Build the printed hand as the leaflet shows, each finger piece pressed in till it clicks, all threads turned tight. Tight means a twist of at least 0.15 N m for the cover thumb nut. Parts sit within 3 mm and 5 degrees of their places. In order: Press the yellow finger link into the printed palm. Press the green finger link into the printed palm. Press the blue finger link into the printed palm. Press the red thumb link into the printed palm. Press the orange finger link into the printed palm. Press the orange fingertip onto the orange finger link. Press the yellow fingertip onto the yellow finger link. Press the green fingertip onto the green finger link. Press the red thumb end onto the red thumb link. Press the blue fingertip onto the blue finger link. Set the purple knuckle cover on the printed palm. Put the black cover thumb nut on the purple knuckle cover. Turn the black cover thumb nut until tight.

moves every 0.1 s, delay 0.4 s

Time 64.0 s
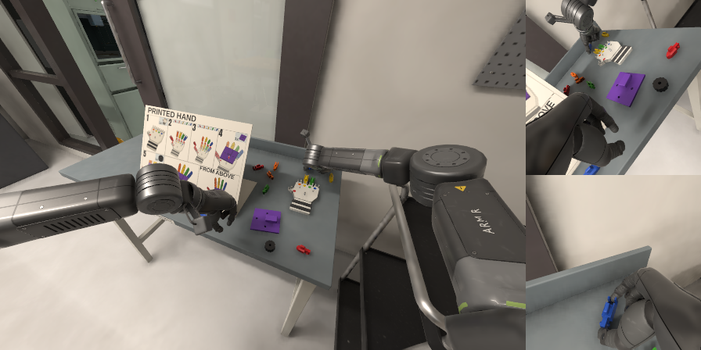C538 R559613411481583553593498538029t514515624i515573625m506545563r490542556l478542551e586549315 L477603324500600500431500428005t515468625i515439626m506456574r490460566l479460560e389550272 E486532

Rt500499500i500501500r500499500
Rt500498500i500501500r500499500
Rt499498500i500501500
R499499499t499497500i500501500
R499493499t499493500i500507500m500500502r500500501l500499501
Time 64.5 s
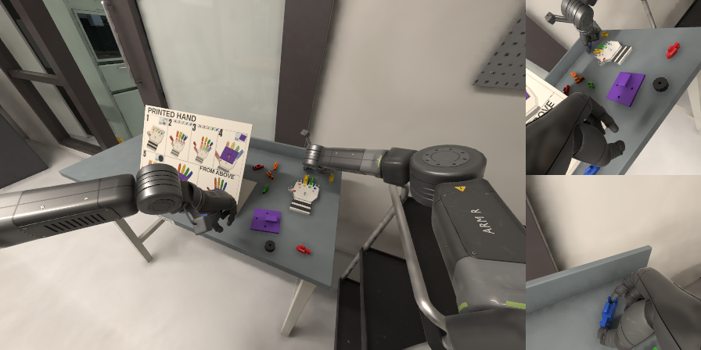C538 R559614411480582553593498538030t515515624i515574626m506545563r490543556l478542551e586549315 L477603324500600500431500428005t515468625i515439626m506456574r490460566l479460560e389550272 E486532

R499486499t499491500i500510500m500499506r500498503
R500480498t500495500i500508500r500499506l501498505
R500479498t501501500i500503500m500500506l501499503
R500486498m500500506r500500503l501499506
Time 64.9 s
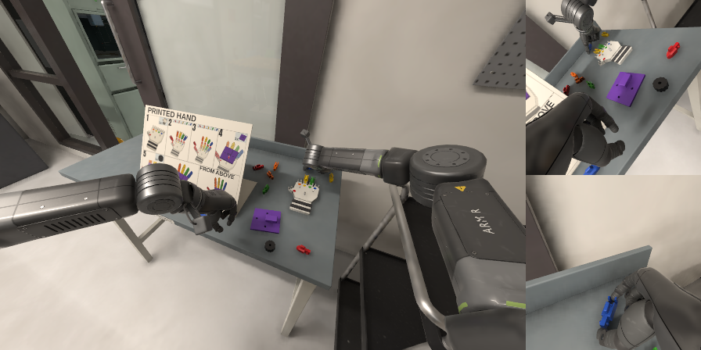C538 R559614411480583553593498538033t515513624i515576626m506545563r490542556l478542551e586549314 L477603324500600500431500428005t515468625i515439626m506456574r490460566l479460560e389550272 E486532

R500494499r500500502
Rt500501500r500500502l500499504
Rm500500501r500500502
R500498499r500500502 L501498499
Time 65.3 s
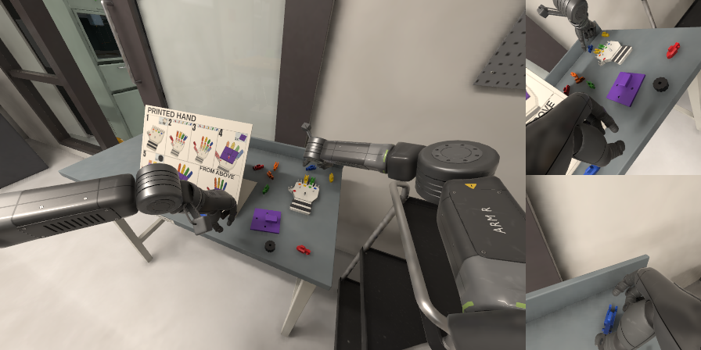C538 R559606411481583553593498538042t515508624i515585626m506544570r490541562l479540555e588546313 L477603324500600500431500428005t515468625i515439626m506456574r490460566l479460560e389550272 E486532

R500494499499495499500r500500502 L506492502
R500490500497489498500 L514488506500501500500
R501490500493480497500 L527491513500502500500
R501494501491472495500 L539497518500504500500
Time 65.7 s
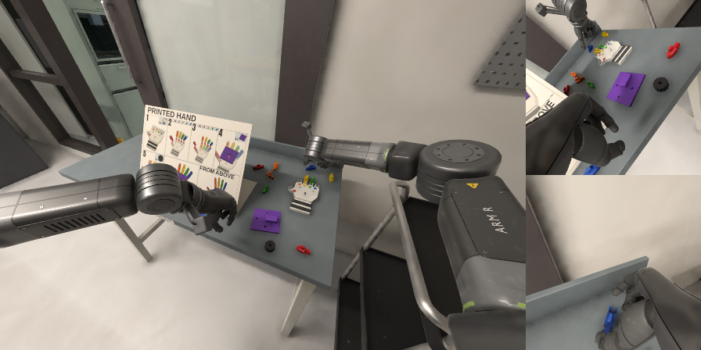C538 R559606411481583553593498538041t515509624i515585626m506544574r490540564l478539559e588546313 L477603324500600500431500428005t515468625i515439626m506456574r490460566l479460560e389550271 E486532

R501496502491468493500 L544501522500504500500
R500497502492467491500e505499497 L545502522501504500500e542501526
R499498502493468490500 L544502521501505500500e544502523
R498498501494467489500 L544502521501505499500e545504520
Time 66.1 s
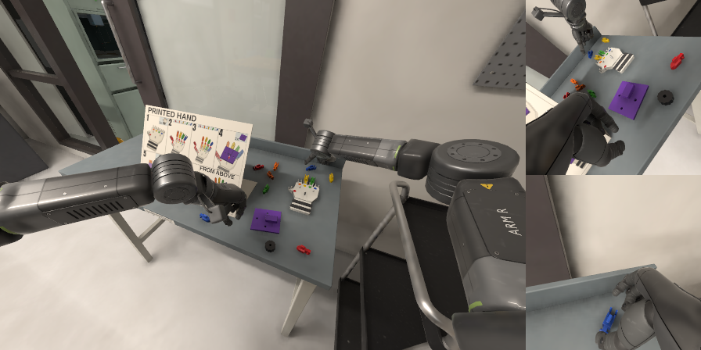C538 R559604411474587542582498557040t515509624i515585626m506544574r490540566l478539560e591544312 L485600329500600500429500429005t515468625i515439626m506456574r490460566l479460560e395549276 E486532

R497500500495467489500 L544502522500505499500e547507517
R497500500496467488500 L544503522500505500500e549508514
R497500500498467488500 L544504521501504500500e552509512
R497501499499467487500 L540507520501503499500e549510508
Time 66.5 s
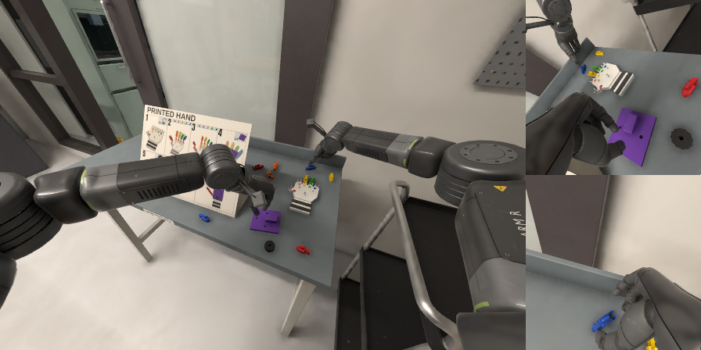C538 R559603411471594517547498588040t515509624i515585626m506544574r490540566l478539560e594544310 L504601338499600500424499435005t515468625i515439626m506456574r490460566l479460560e412550287 E486532

R498501498501467487500 L527512513501502499500
R497501498502469488500 L513516506
R498502498502475490500 L503515502
R497503498502483494500 L500510500
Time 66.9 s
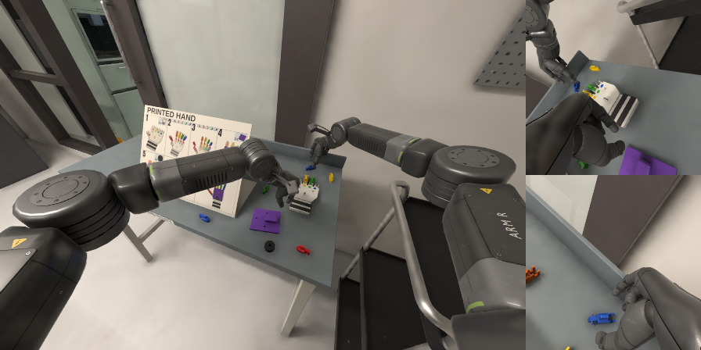C538 R558604411483599501501499600040t515509624i515585626m506544574r490540566l478539560e591547311 L523603348500600499420499440005t515468625i515439626m506456574r490460566l479460560e433553293 E486532

R499502498501491497500 L498507499
L499506498
hold
hold
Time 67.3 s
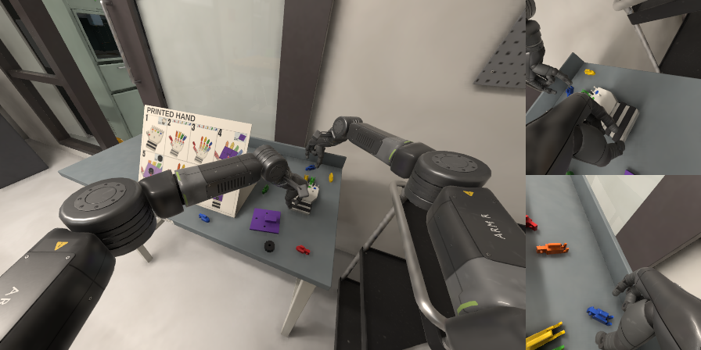C538 R558606411498600499462500592040t515509624i515585626m506544574r490540566l478539560e587552314 L529609351500600500419500441005t515468625i515439626m506456574r490460566l479460560e443557294 E486532

hold
R499502499501501500500t500502500i500498500
R499504499t500508500i500493500
R499506498500501500500t500512500i500489500 Li500498500
R499506499t500511500i500489500
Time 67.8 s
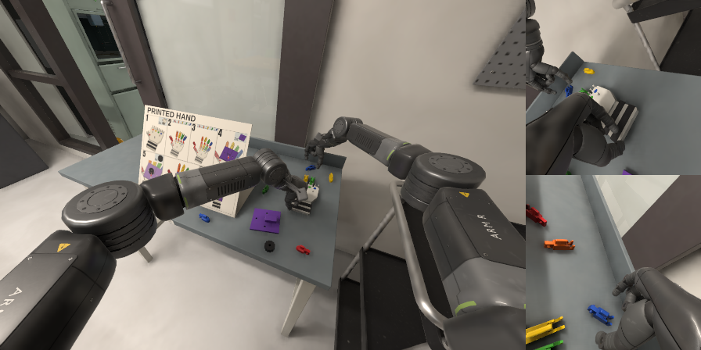C538 R558606411500600500457500590040t515509624i515585626m506544574r490540566l478539560e586553314 L529611351501600500419501441005t515468625i515439625m506456574r490460566l479460560e443558295 E486532

R499506499t500510500i500487500
R500504499t500509500i500487500
R499502498t500509500i500493500 Li499498501
Rt500503499i500493498 Li499497501
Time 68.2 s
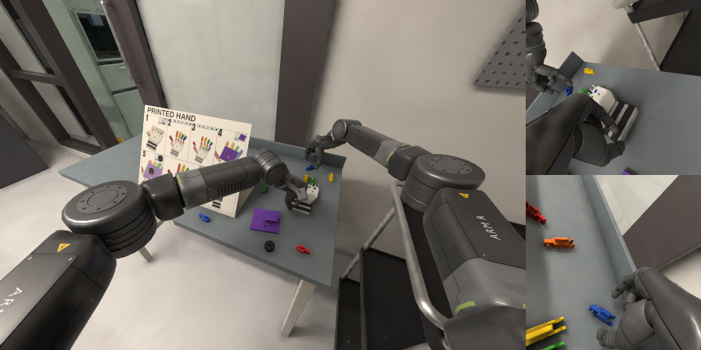C538 R558608411500600500458500591030t515516624i515578626m506544574r490540566l478539560e587554314 L529611351501600501419501441005t515468625i516439625m506456574r490460566l479460560e443558295 E486532

Rt502518494i504479492m500500498r500500498l500501498
Rt500503500i500499500m500500501r499500500l501500500
R500498499t501510497i501492497m500500499r500500499l501500499
Rt502520492i503482491m500500497r500500497l500500498
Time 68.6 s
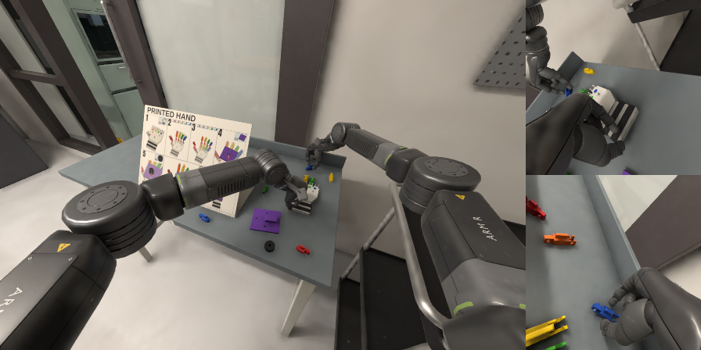C538 R558611411500600500458500591011t515528625i515564626m506544574r490540566l478539560e586555314 L529611351501600500419501441005t515468625i516439625m506456574r490460566l479460560e443558294 E486532

Ri504480491l501500497 Li499497501
Rt501513496i503486495m500500497r500500497
Rt501509497i502490496m500500497r500500497l501501498
Rt500507498i501493497m500500497l500500498
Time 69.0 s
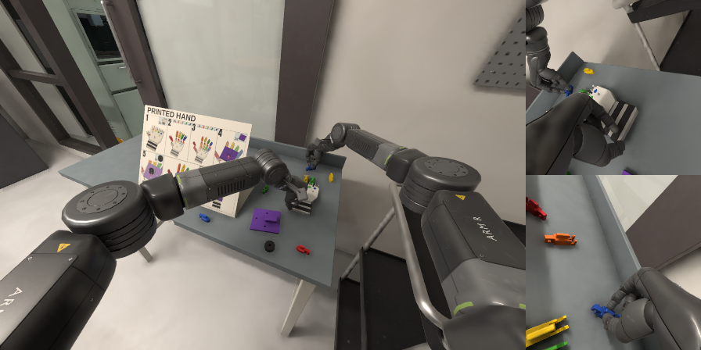C538 R558611411500600500458500591000t516536623i517556624m506544574r490540565l479539559e586555314 L529611351501600500419501441005t515468625i515439625m506456574r490460566l479460560e443558295 E486532

Rt500505498i500494497m500500497r500500497l500500498
Rt500504498i500495498m500500497r500501497l500500498 Li499496501
Rt500503499i500496499m500500497l500501498
R499497498t501505499i501495499m500500497r500501498l500501498
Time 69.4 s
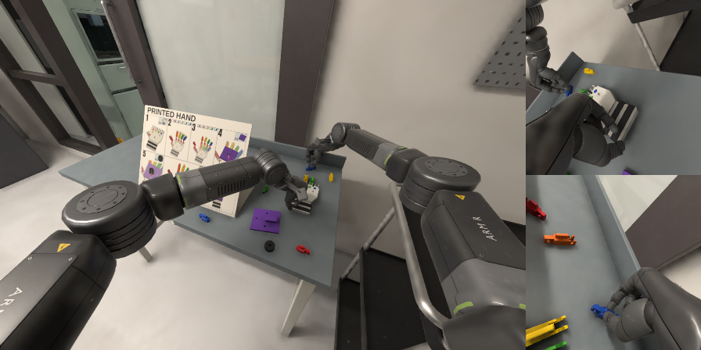C538 R558611411500600500458500591000t516538622i518554624m506544569r490540561l479539556e586555314 L529611351501600500419501441005t515468625i515439625m506456574r490460566l479460560e443558295 E486532

R499487497i501496499
R500477494501498500500m500501498r499501499l500501499
R502475477502489501500t500505499e528489487
R503482459502478501500r500501499l500501499e542493477
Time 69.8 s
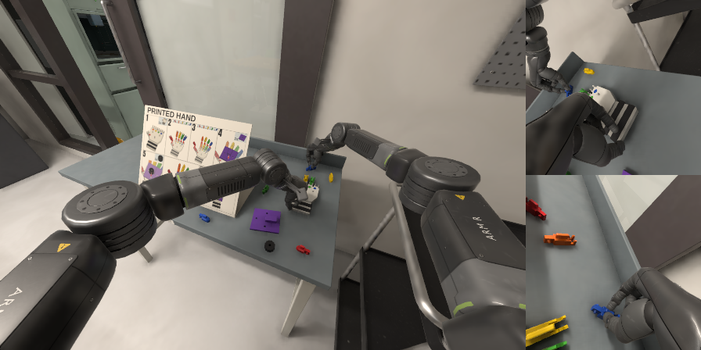C538 R558611411500600500458500591000t516537622i517554623m507544566r490541558l479540553e586555314 L529611351501600500419501441005t515468625i515439625m506456574r490460566l479460560e443558295 E486532

R505490449502472502500r500501499e544500473
R504496448502471502500
R503504459501478502500
R501508473500486501500
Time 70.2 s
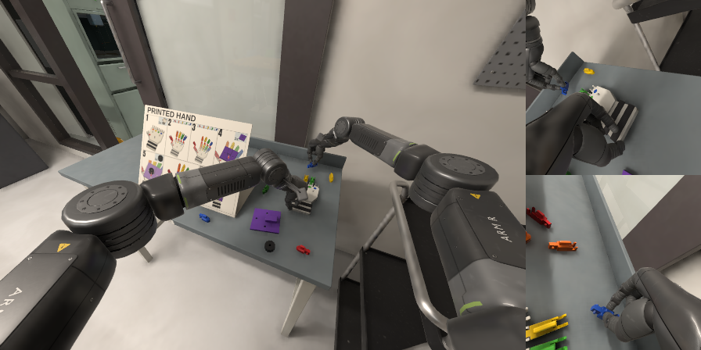C538 R558604407500600501452499588000t516537623i517554624m507545563r490542557l478541551e592552311 L529611351501600500419501441005t515468625i515439625m506456574r490460566l479460560e443558294 E486532

R500507486t501505499
hold
hold
hold
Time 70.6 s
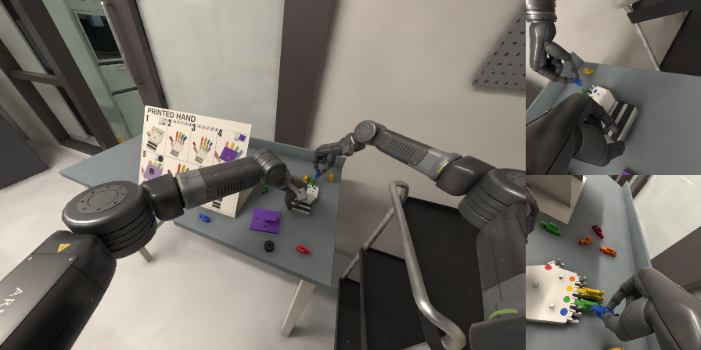C538 R560603389497600504424495565000t516537623i517554624m507545563r490543556l478542551e608553301 L529611351501600501419501441005t515468625i515438626m506456574r490460566l479460560e443559295 E486532

R498502499499498500500
R498505500498497499500
R498506499
R498505498
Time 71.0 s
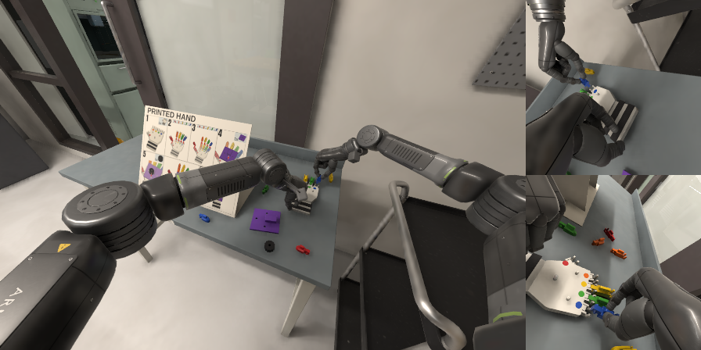C538 R560605385496600503421495561000t516537623i517554624m507545563r490543556l478542551e610554299 L529611351501600500419501441005t515468625i515438626m506456574r490460566l479460560e443559295 E486532

R498505497
R498505497
R499505498
R500504499
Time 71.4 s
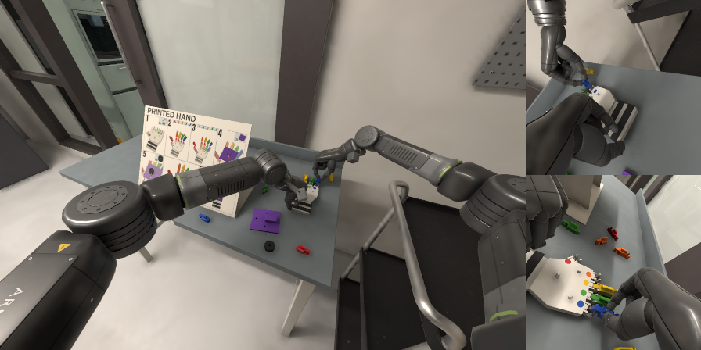C538 R559607385497600501419497559000t516537623i517554624m507545563r490543556l478542551e609555300 L529611351501600500419501441005t515468625i515438626m506456574r490460566l479460560e443559295 E486532

R499502499
R499500499
R499499499
hold
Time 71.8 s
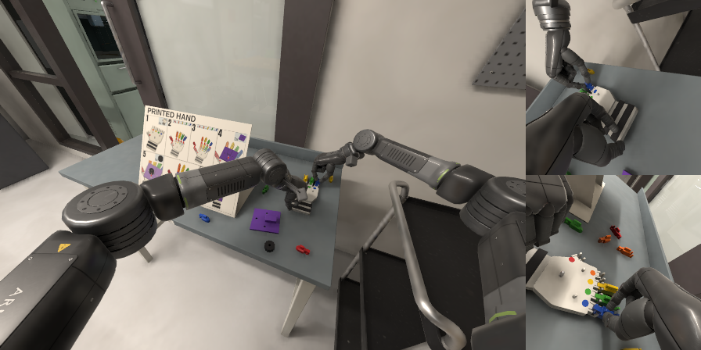C538 R559610384497600501419497559000t516537623i517554624m507545563r490543556l478542551e609556300 L529611351501600500419501441005t515468625i515438626m506456574r490460566l479460560e443559295 E486532

R499499499
R499502499
R499505499
R500512499
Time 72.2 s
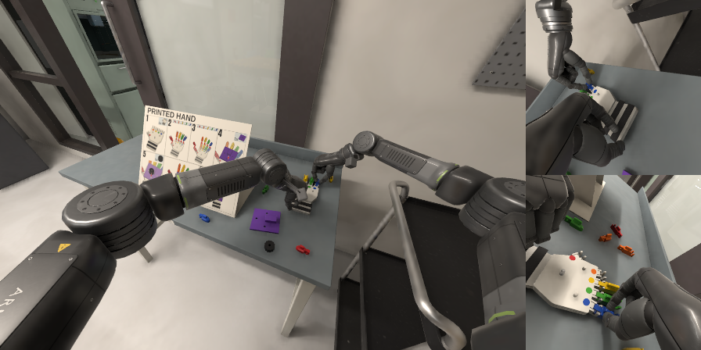C538 R559610385497600501419497559000t516537623i517554624m507545563r490543556l478542551e609556300 L529611351501600500419501441005t515468625i515438626m506456574r490460566l479460560e443559295 E486532

R500518499
R500519498 L499503500i500498500
R500517498 Li500499500
R500509499
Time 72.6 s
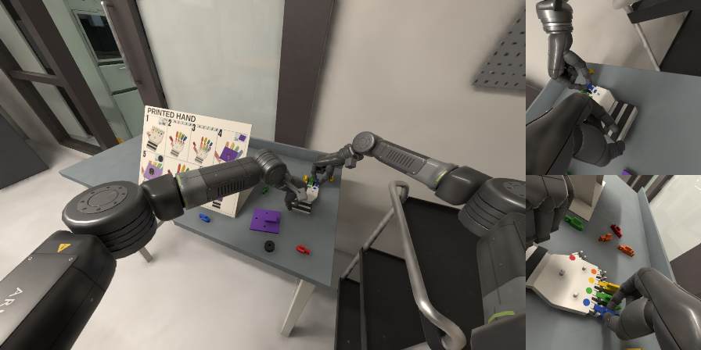C538 R559611385497600502419496559000t516537623i517554624m507545563r490543556l478542551e609557300 L529611351501600501419501441006t515468625i515438626m506456574r490460566l479460560e443559295 E486532

R500501499 Li500499500
R500496499 Li500499500
R499493498e501494500
R499493498
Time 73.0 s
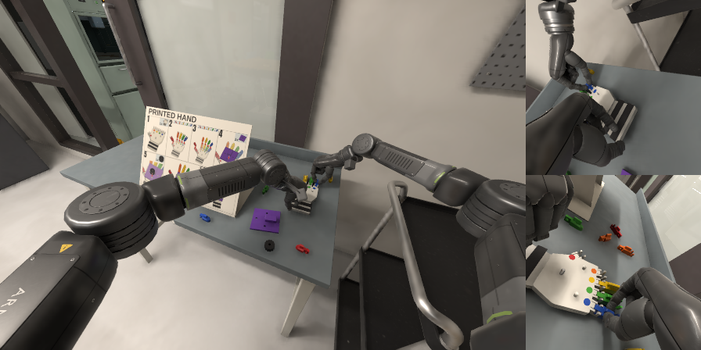C538 R559612386496600503419495559000t516537623i517554624m507545563r490543556l478542551e609558302 L529611352501600501420501441006t515468625i515437626m506456574r490460566l479460560e443559296 E486532

hold
hold
Li499498501
hold
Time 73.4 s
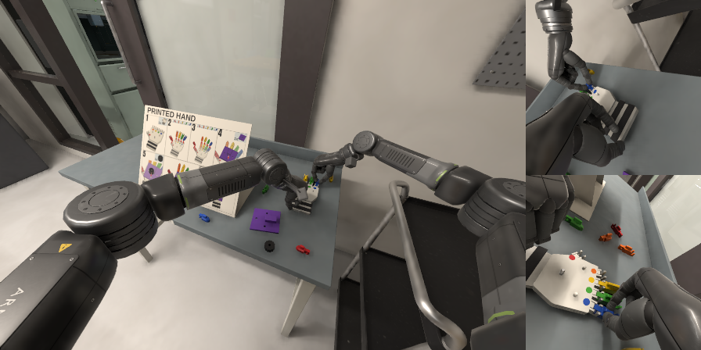C538 R559610384497600501419497559000t516537623i517554624m507545563r490543556l478542551e609556300 L529611351501600500419501441005t515468625i516439625m506456574r490460566l479460560e443559295 E486532

hold
R500500499t500502499i500497499 L496492498
R499502499t500499500i500499500 L491482495500501501500
R499502499i500501500 L478480488500503500500
R498498498t500499500i500502500 L464486480500504500500i500501500e460491495
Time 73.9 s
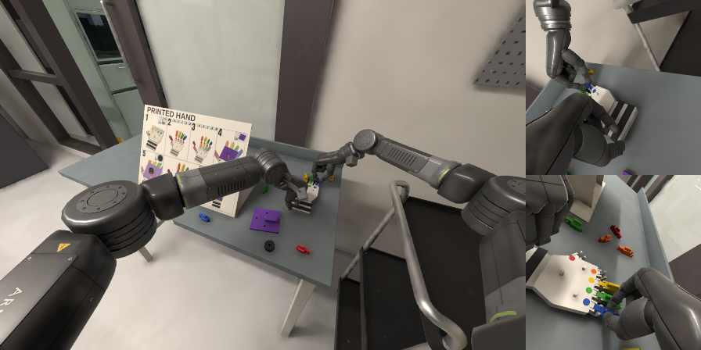C538 R559609384497600501419497559000t516537623i517554624m507545563r490543556l478542551e609555300 L529610351501600500419501441005t515468625i515439625m506456574r490460566l479460560e443558295 E486532

R495488499 L456492477500505500500e453494491
R490480501500503500500 L454495476500506500500e453499488
R476483506498509500500t500499500i500501500m500500502r500499501l500499501 L454498476499506500500e455503486
R461491512497515501500t500498501i499503501m500501504r500497503 L454499476499506500500e456503483
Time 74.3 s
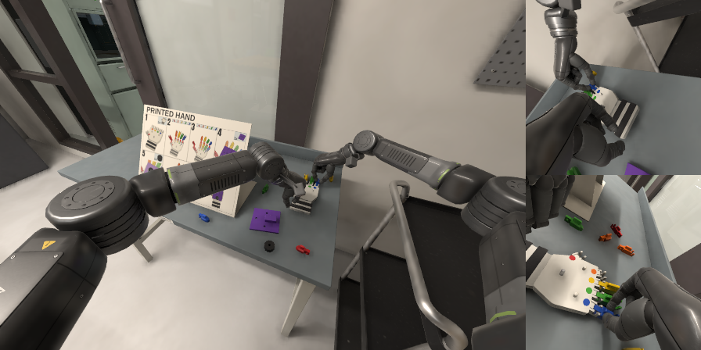C538 R559610384497600501419497559000t516536624i517555624m507545563r490543556l478542551e609556299 L525605348500600500418500442006t515468625i515437626m506456574r490460566l479460560e437556294 E486532

R454497517496519502500t500498501i499504501m500500505r500498506l501498505 L455499476499506500500e458503481
R454498521496521502500t500498501m500498507l501499504 L455498476499506500500e459504478
R455498523497522503500i499502500m500498506 L454498476500506500500e461504475
R456498523498521503500m500500502r500500502l501499503 L456498477500506500500e463503473
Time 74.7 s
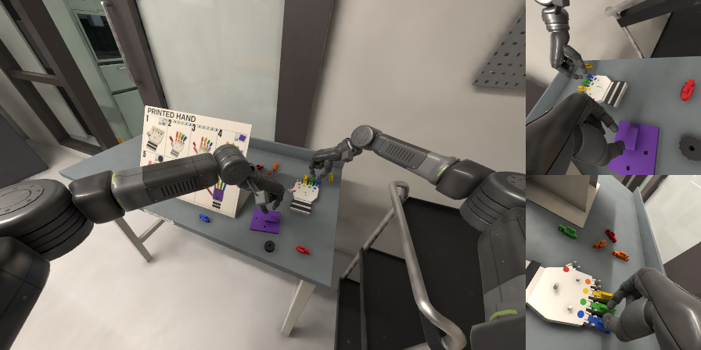C538 R554605386497600500423497563001t516535623i517557624m507545563r490542556l478541551e607553302 L506604340500600501414501449005t515468625i515438626m506456574r490460566l479460560e417555289 E486532

R457498523498517502500m500500502r500500502 L464498481499504500500
R457499524499513502500m499500502r500500502l500499503 L475499486499503501500
R457500524500507501500r500500502 L487499493
R457500522m500500502r500500502
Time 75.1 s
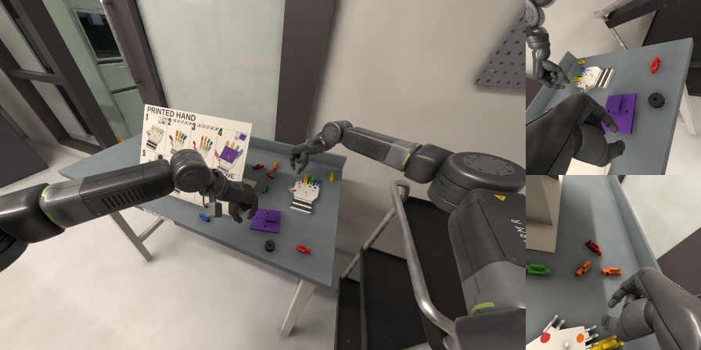C538 R535604394493600496444500583005t515532625i516561625m507543571r490540562l479540555e594549310 L488603330501600501410501456005t515468625i515438626m506456574r490460566l479460560e399556279 E486532

R460499518m500500501l500501501 L500499498
R466498513r500500501
R471500508
R480506500 L500499499
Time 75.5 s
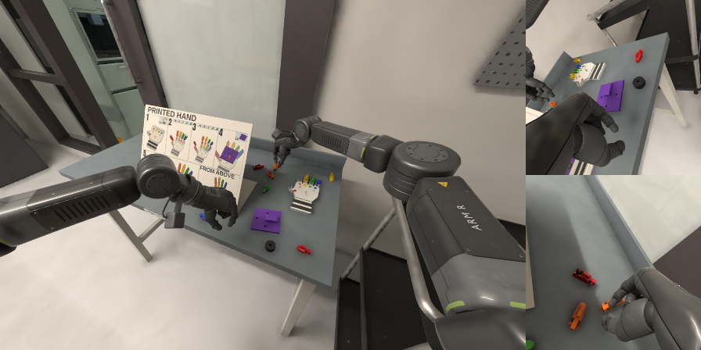C538 R517604405489599495461500592005t515532625i515561625m506543573r490540564l479538559e574549319 L477603324500600500408500461005t515468625i515438626m506456574r490460566l479460560e390556272 E486532

R489512493
R498512493
R500511496
R501507498
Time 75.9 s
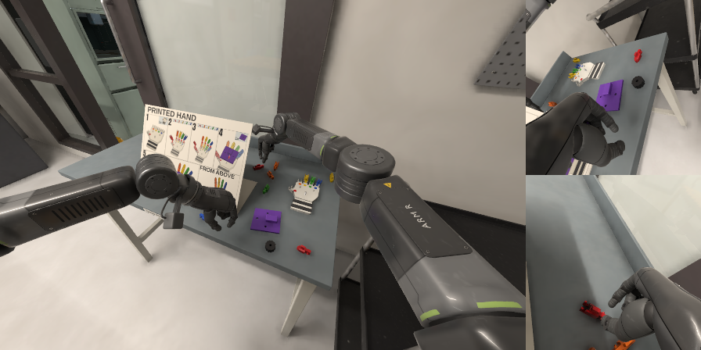C538 R502604412489599495461500592005t515532625i515561625m506543574r490540566l478539560e550554320 L477603324500600500408500461005t515468625i515438626m506456574r490460566l479460560e390556272 E486532

R500503498
hold
R501499498
hold
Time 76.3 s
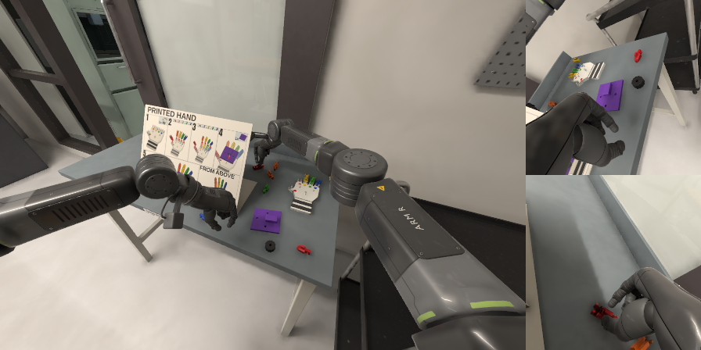C538 R499609410489599496461500592005t515532625i515561625m506543574r490540566l478539560e550556321 L476603324500600500408500461005t515468625i515438626m506456574r490460566l479460560e390556272 E486532

hold
hold
hold
hold
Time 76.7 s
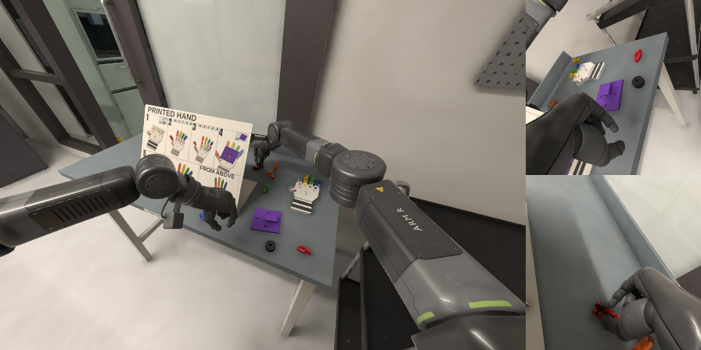C538 R499611410489599495461500592005t515532625i515561625m506543574r490540566l478539560e550556321 L477603324500600500408500461005t515468625i515438626m506456574r490460566l479460560e390556272 E486532

R501498498 L499499499
hold
L500499499
hold
Rt500502500i500501501
Rt499506500i500497501
Rt500506500i501496500
R501499498500500501500t500506500i501493500
R501499498500501501500t500506500i501493500
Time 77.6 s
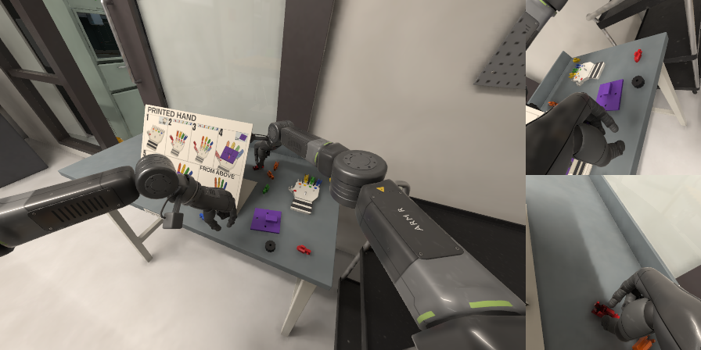C538 R499611410489599496461500592005t515532625i515561625m506543574r490540566l478539560e551556321 L476603324500600500408500461005t515468625i515438626m506456574r490460566l479460560e390556272 E486532

hold
Rt500505498i500495498
Rt501509496i501491496m500500498r500500498l501500498
Rt501511496i501490496m500500497r500500497
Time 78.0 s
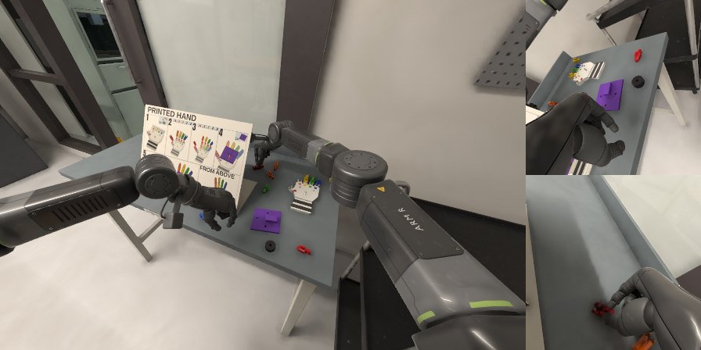C538 R499610410488599495462500592000t515538625i516558626m506543574r490540566l478539560e551556321 L476603324500600500408500461005t515468625i515438626m506456574r490460566l479460560e390556272 E486532

R500492499500501500500t501512496i502490496m500500497l501500497
R501481499500502500500m500500497r500500497
R509475505500512500500m500500497r500500497l501500498e498482499
R522479513500528500500m500500497r500500497l500500498
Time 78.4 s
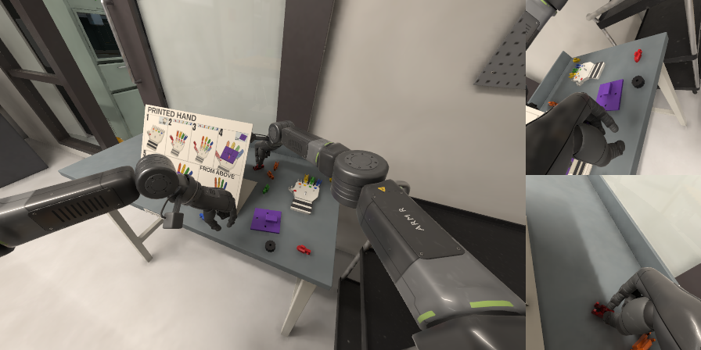C538 R499610410488599496462500593000t515539625i516556626m506544573r490540565l479539559e551556321 L476603324500600500408500461005t515468625i515438626m506456574r490460566l479460560e390556272 E486532

R530486513500538500500
R531494505500540500500m500500497r500500497l500500498
R530498496500541500500
R527498487500541500500t502511497m500500497r500501497l500501498
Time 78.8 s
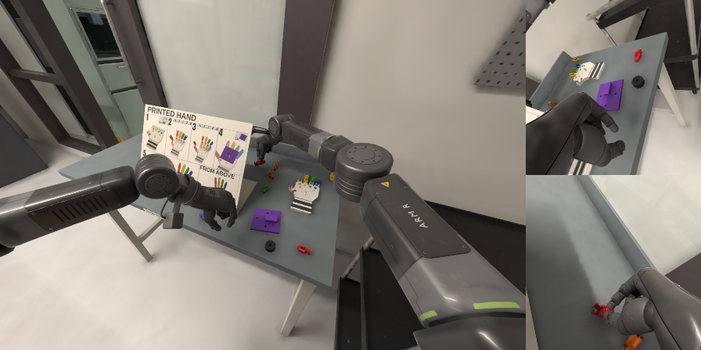C538 R502604412488599497475500597000t515540625i516556626m506544569r490540561l479539556e552552321 L476603324500600500408500461005t515468625i515438626m506456574r490460566l479460560e390556272 E486532

R526498480500543499500e496486498
R524499476500543499500m500501497l500501498e494492498 L500499499
R523500473500542500500
R525503471499542500500r499502499l500501499
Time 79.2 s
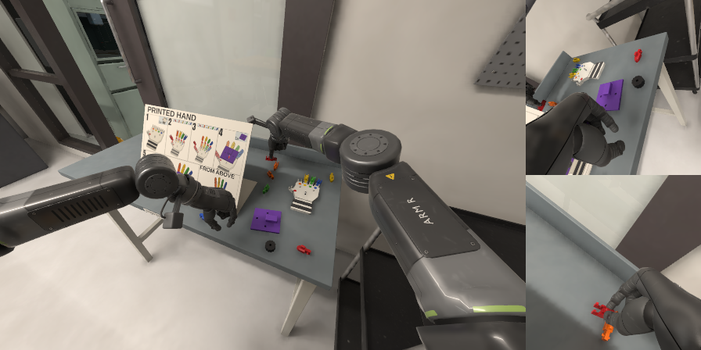C538 R515602414488599504532500595000t515540625i516556626m506544566r490540558l479540553e553545320 L476603324500600500408500461005t515468625i515438626m506456574r490460566l479460560e390556272 E486532

R522508475499536500500
R513517483499522500500
R505519491499510500500
R502514496499504500500
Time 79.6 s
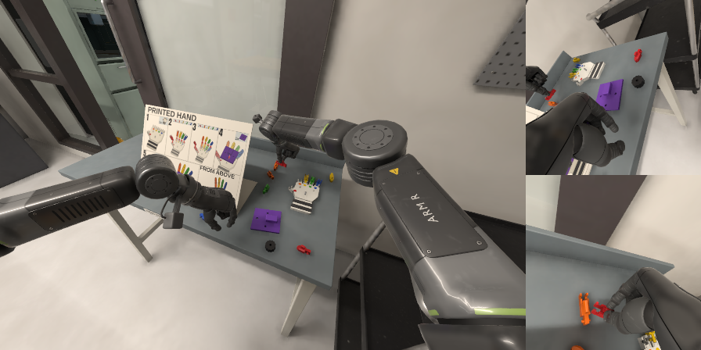C538 R525602405493599511581500559000t515540625i516556626m506545563r490541557l478541551e553541320 L476603324500600500408500461005t515468625i515438626m506456574r490460566l479460560e390556272 E486532

R500508498
R500505498
hold
hold
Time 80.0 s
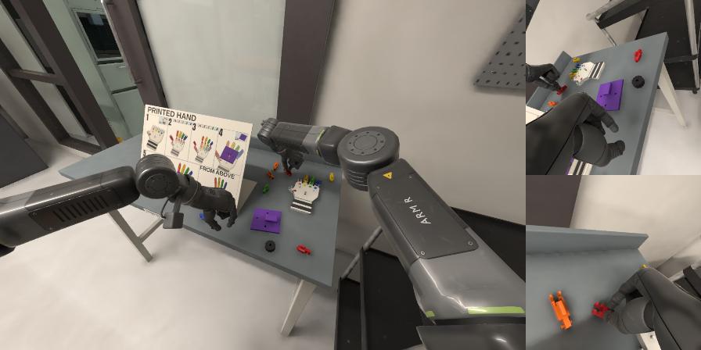C538 R530608399496599512594500533000t515540625i516556626m506545563r490542556l478542551e552544320 L476603324500600500408500461005t515468625i515438626m506456574r490460566l479460560e390556272 E486532

Rt502508498i501492498 L507493503501501500500
Rt500503499i500497499 L517488508503502501500
Rt500499500i500501500 L532490514507504503500
Rt500499500 L543497519510506504500
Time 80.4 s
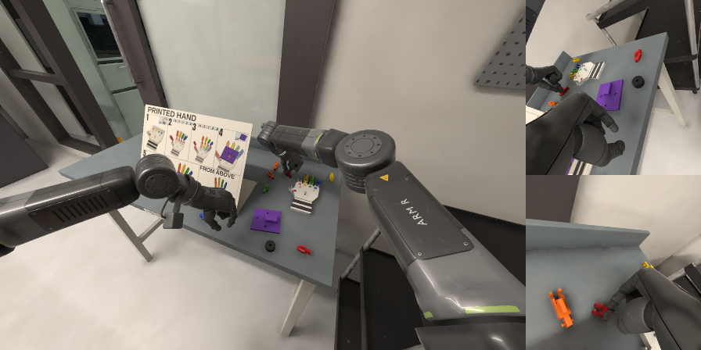C538 R530610399496599511595500532000t515540625i516556626m506545563r490542556l478542551e551546320 L476603324500600500408500461005t515468625i515438626m506456574r490460566l479460560e390556272 E486532

Rt500498500i500502500 L546502521511507504500e538495526
R500498499500499500500t500498500i500503500 L545503520512507504500e539495523
R500493499499494500500t500493500i499506500m500500502r500499501l500499501 L543502519513507503500e538498520
R500488499498487499500t500493499i499506499r500497503l501498503 L541502519513508503500e537501517
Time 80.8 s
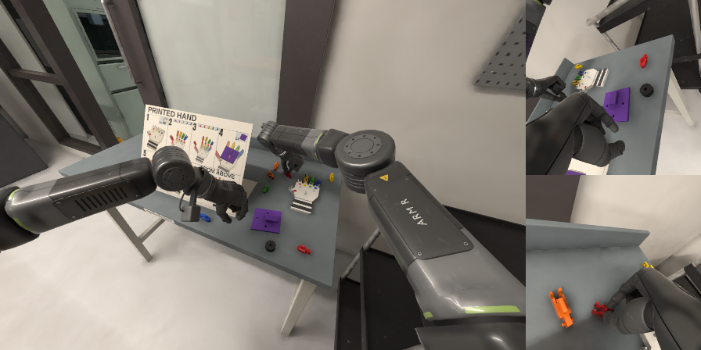C538 R530610399496599511595500532000t515539625i516557626m506545563r490542556l478542551e551546320 L486600329497600507406500465005t515468625i515438626m506456574r490460566l479460560e396555277 E486532

R500488499496474497500t500495499i499502499m500499507r500499506l501498505 L541502519514508503500e538502515
R500492500495461496500m500499504r500499505e530484496 L543503520514508502500e540502513
R500495499495456495500i500498500m500498505e533487495 L545504520513507502500
R499496499495455494500m500499504r500500502l500500502e531493495 L544507520512506501500
